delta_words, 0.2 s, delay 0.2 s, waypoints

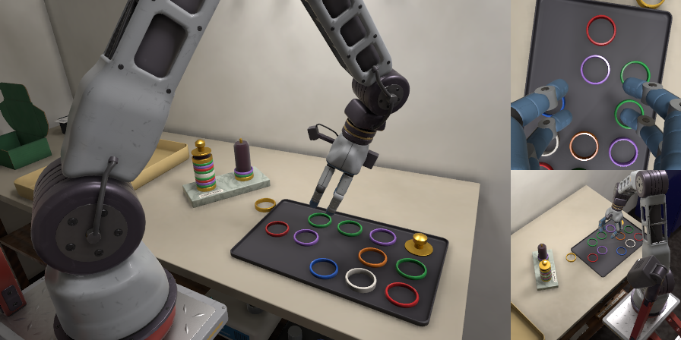R 123 400 669, -33 93 14, 38 0 92, 54, tips 18 -35 147, 18 35 146, -18 35 146, -18 -35 147. Base. Camera 524, -3 44 90, 100 7 0

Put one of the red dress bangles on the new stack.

R right 53 down 28 near 83 tipnear 3 cw 1 tipright 6 close 1t500500500i500500500m500500500r500500500 B500500500
